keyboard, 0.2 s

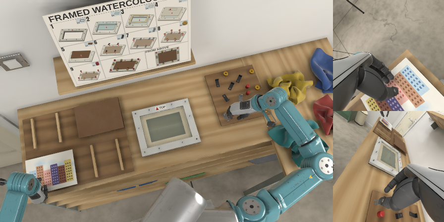R 286 1240 444, 0 100 -1, -99 0 11, 7, tips 15 31 125, 15 62 125, 6 44 74. L -503 1270 173, -15 81 57, -20 -59 78, 20, tips 15 -29 124, 21 -64 125, 4 -64 125. Base. Camera 2159, 0 93 36, 100 0 0

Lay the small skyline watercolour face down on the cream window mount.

L> x1 B -22 -27 0.1
